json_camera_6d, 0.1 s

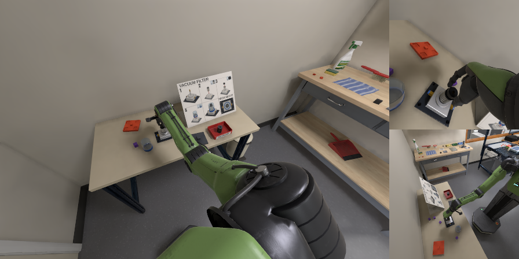R -202 -29 824, 0 67 74, -42 -67 61, 10, tips -1 29 125, 30 63 126, 6 44 70, -10 41 62. Head -38 48. Camera 1544, 0 -67 -74
{"arm": {"position": [-0.202, -0.029, 0.824], "rotation": [-0.906, 0.316, -0.283, -0.424, -0.673, 0.606], "gripper": 0.010, "thumb": [-0.001, 0.029, 0.125], "index": [0.030, 0.063, 0.126], "middle": [0.006, 0.044, 0.070], "ring": [-0.010, 0.041, 0.062]}, "head": [-0.664, 0.838]}

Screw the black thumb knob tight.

{"arm": {"position": [-0.202, -0.029, 0.824], "rotation": [-0.906, 0.316, -0.281, -0.423, -0.674, 0.606], "gripper": 0.000, "thumb": [0.004, 0.040, 0.125], "index": [0.027, 0.053, 0.124], "middle": [0.006, 0.044, 0.070], "ring": [-0.010, 0.041, 0.061]}, "head": [-0.661, 0.838]}
